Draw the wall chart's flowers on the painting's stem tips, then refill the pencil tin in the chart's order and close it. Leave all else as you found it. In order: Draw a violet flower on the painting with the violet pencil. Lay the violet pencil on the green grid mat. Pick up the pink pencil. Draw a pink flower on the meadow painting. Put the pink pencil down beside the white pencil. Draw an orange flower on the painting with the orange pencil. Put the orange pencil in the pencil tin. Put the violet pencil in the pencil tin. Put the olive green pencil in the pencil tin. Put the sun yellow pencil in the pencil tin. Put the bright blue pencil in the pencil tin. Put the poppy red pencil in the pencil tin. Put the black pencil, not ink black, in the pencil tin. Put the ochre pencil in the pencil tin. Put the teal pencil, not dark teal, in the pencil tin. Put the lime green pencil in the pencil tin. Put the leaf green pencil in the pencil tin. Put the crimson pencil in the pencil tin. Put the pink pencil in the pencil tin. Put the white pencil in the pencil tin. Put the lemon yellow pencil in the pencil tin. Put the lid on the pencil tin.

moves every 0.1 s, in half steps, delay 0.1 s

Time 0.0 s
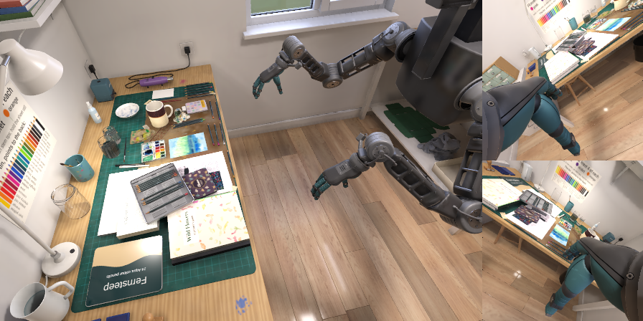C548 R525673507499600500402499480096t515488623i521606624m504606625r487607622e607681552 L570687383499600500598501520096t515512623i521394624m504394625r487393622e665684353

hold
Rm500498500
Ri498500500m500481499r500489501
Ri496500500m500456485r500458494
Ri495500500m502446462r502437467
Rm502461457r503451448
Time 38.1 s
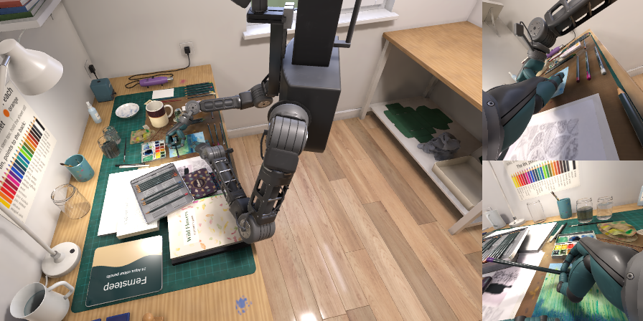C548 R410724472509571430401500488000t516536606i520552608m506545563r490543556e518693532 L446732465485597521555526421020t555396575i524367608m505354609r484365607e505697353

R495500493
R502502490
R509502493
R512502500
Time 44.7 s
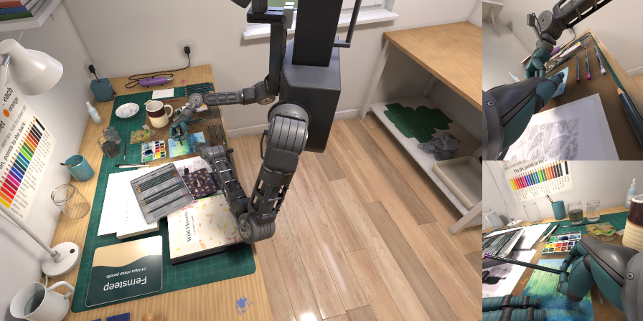C548 R415723485509571430401500488000t516536606i519552608m506545563r490543556e524693538 L446732465485597521555526421020t555396575i524367608m505354609r484365607e505697353

R506510501
R502506500
R500504500
R502504500
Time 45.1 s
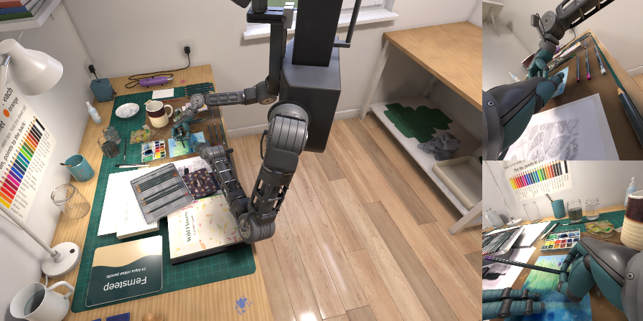C548 R415724485509571430401500488000t516536606i520552608m506545563r490543556e524693538 L446732465485597521555526421020t555396575i524367608m505354609r484365607e505697353

hold
hold
hold
hold
R500502498
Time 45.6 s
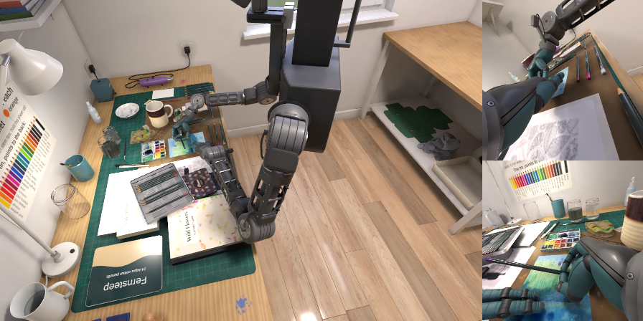C548 R415724485509571430401500488000t516536606i520552608m506545563r490543556e524693538 L446732465485597521555526421020t555396575i524367608m505354609r485365607e505697353

R497502496
hold
R503502495
R506502499
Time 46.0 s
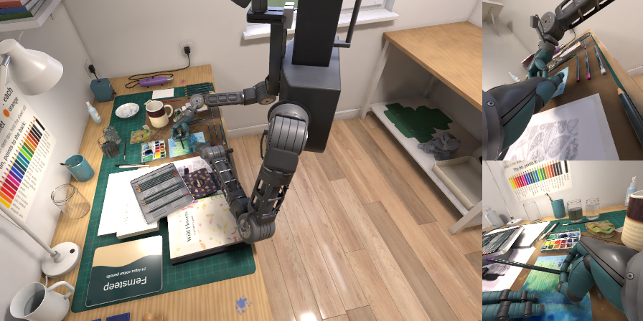C548 R415724484509571430401500488000t516536606i520552608m506545563r490543556e524693538 L446732465485597521555526421020t555396575i524367608m505354610r485365607e505697353

R506502501
R503502504
R499502504
R498502500
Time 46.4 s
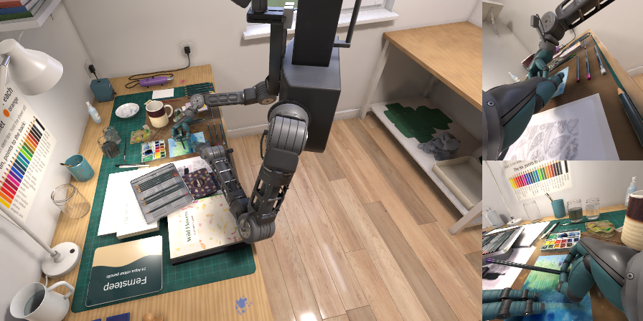C548 R415724485509571430401500487000t516536606i520552608m506545563r490543556e524693538 L446732465485597521555526421020t555396575i524367608m505354609r484365607e505697353

R499502496
R503502493
R505502495
R508502499
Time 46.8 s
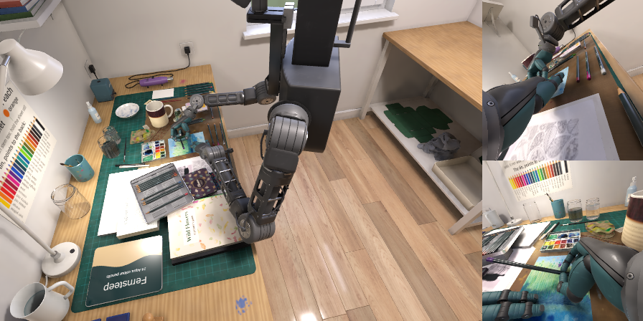C548 R415724484509571430401500488000t516536606i520552608m506545563r490543556e524693538 L446732465485597521555526421020t555396575i524367608m505354609r485365607e505697353

R507502503
R503502506
R499502504
R496500501
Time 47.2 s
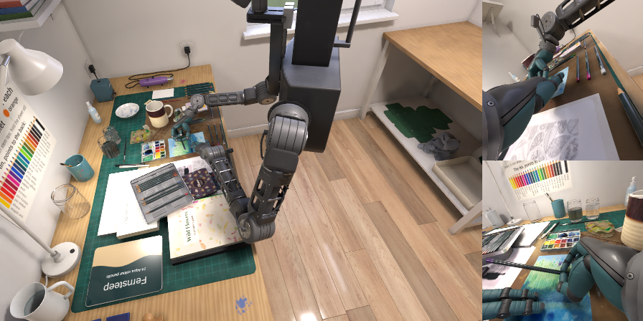C548 R415724485509571430401500487000t516536606i520552608m506545563r490543556e524693538 L446732465485597521555526421020t555396575i524367608m505354609r485365607e505697353

R497500494
R503502491
R507502493
R510502498
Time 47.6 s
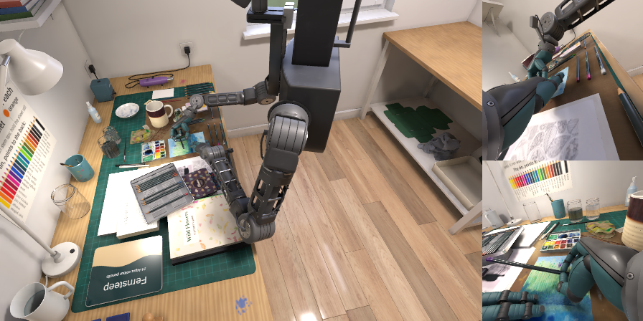C548 R415724484509571430401500488000t516536606i520552608m506545563r490543556e524693538 L446732465485597521555526421020t555396575i524367608m505354609r485365607e505697353

R507502505
R503502508
R497502507
R494502499
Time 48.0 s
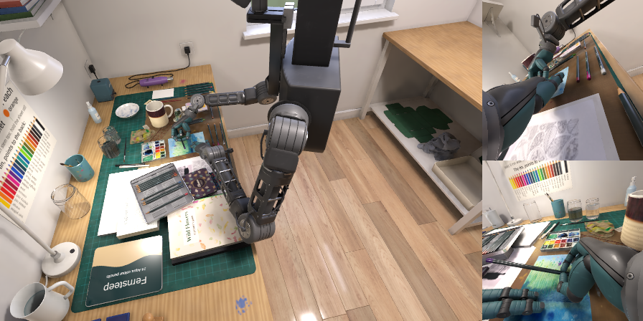C548 R415724485509571430401500487000t516536606i520552608m506545563r490543556e524693538 L446732465485597521555526421020t555396575i524367608m505354609r484365607e505697353

R495500493
R503502491
R509502493e503498506
R512502498
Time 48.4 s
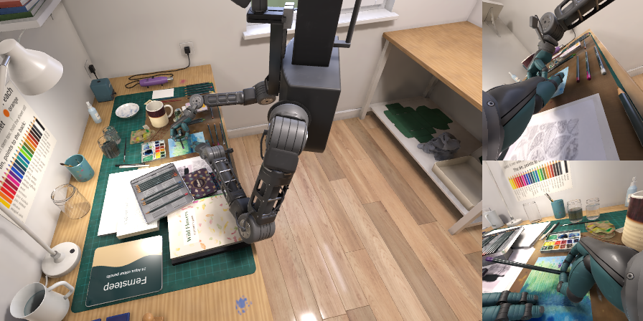C548 R414724484509571430401500488000t516536606i520552608m506545563r490543556e524693538 L446732465485597521555526421020t555396575i524367608m505354609r485365607e505697353

R509502505
R503502508
R497502507
R494502501
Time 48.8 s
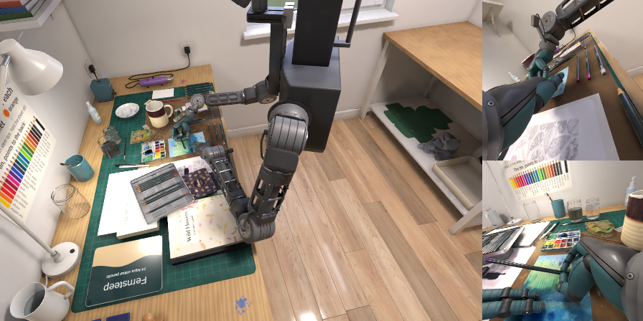C548 R415724485509571430401500488000t516536606i520552608m506545563r490543556e524692539 L446732465485597521555526421020t555396575i524367608m505354609r485365607e505697353

R495502493
R502502490
R509502493
R512502498
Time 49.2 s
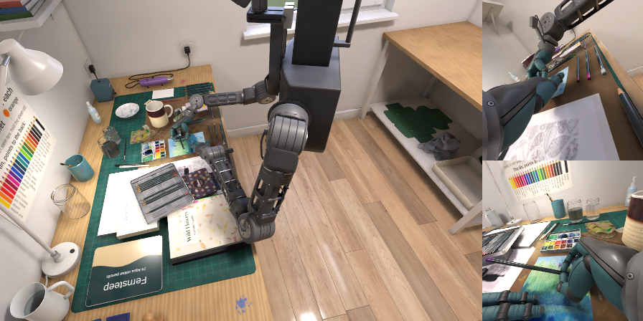C548 R415724484509571430401500487000t516536606i520552608m506545563r490543556e524693538 L446732465485597521555526421020t555396575i524367608m505354609r485365607e505697353

R509502507
R502502510
R495502509
R492500499
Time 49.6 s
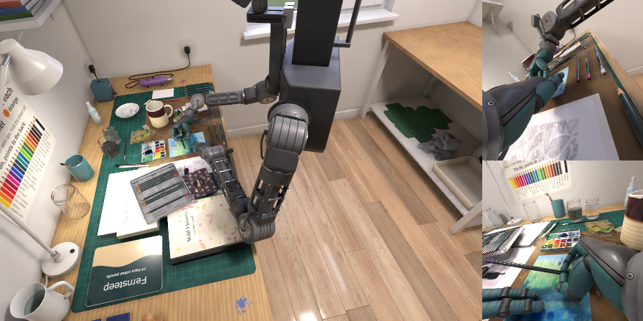C548 R414724486509571430401500488000t516536606i520552608m506545563r490543556e524692539 L446732465485597521555526421020t555396575i524367608m505354609r484365607e505697353

R495502491
R502502488
R511502490
R514502498
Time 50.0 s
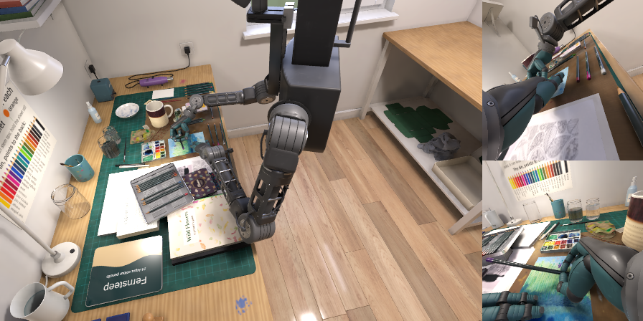C548 R414724484509571430401500487000t516536606i520552608m506545563r490543556e524693538 L446732465485597521555526421020t555396575i524367608m505354610r485365607e505697353

R511502506
R502500512
R495502509
R492502499
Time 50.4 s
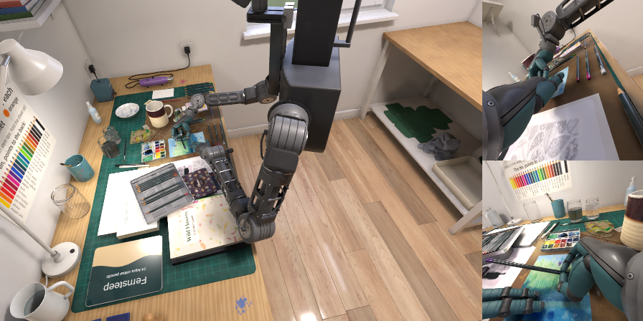C548 R415724486509571430401500488000t516536606i520552608m506545563r490543556e524692539 L446732465485597521555526421020t555396575i524367608m505354609r484365607e505697353

R493502491
R502502488
R511502490
R514502498
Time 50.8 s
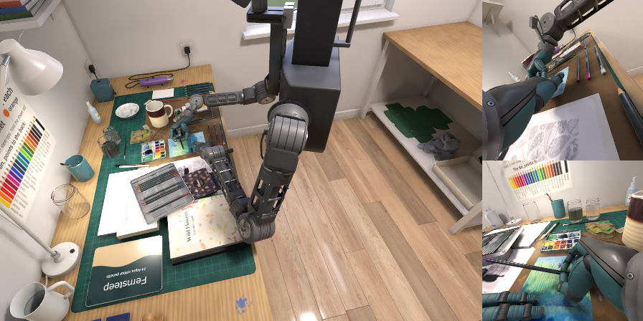C548 R414724484509571430401500487000t516536606i520552608m506545563r490543556e524693538 L446732465485597521555526421020t555396575i524367608m505354609r485365607e505697353

R511502508
R504500510
R495502507
R494502499
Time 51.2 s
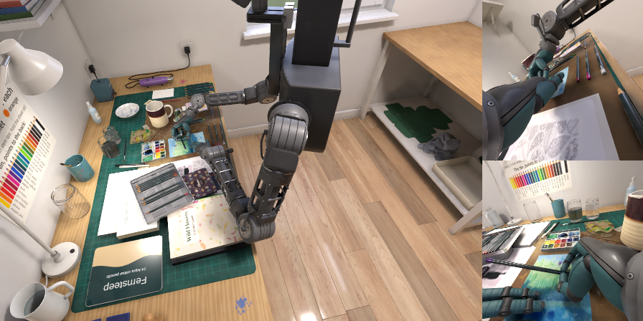C548 R415724485509571430401500488000t516536606i520552608m506545563r490543556e524692539 L446732465485597521555526421020t555396575i524367608m504354609r484365607e505697353

R497502494
R503502493
R505502495
R506502499
